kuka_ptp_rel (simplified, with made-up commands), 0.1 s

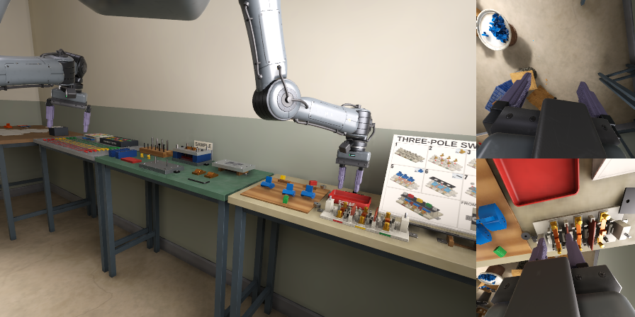R joints 0 8 68 79 -34 -90 2, 208 -614 89, -7 5 -100, -58 -82 0, 40. L joints -23 15 3 129 14 -100 12, 314 358 237, 10 20 -97, 38 -91 -15, 94. Torso joints 668. Base. Camera -573 -210 334, 98 -4 -21, -3 -100 5

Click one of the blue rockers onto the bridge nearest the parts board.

R: PTP_REL {A1 0.87, A2 0.22, A3 -3.41, A4 -0.85, A5 1.49, A6 -0.74, A7 1.88}
R: GRIP(40.8)
